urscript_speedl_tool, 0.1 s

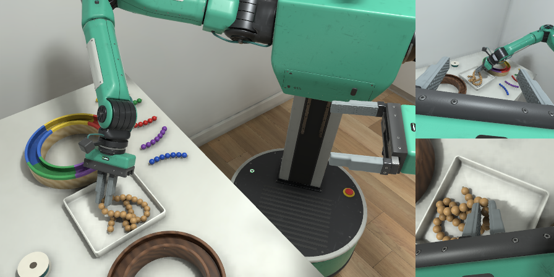R -258 783 573, -20 79 -58, -95 0 32, 13. L 206 447 459, -97 7 23, 23 -2 97, 110. Camera 835, -1 71 71, 100 1 0

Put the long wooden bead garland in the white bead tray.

speedl(in_tool([-0.034, 0.078, 0.042, 0.00, 0.00, 0.00]), a=5) # right
rq_move(254) # right
speedl(in_tool([0.000, 0.000, 0.000, 0.00, 0.00, 0.00]), a=5) # left
rq_move(0) # left
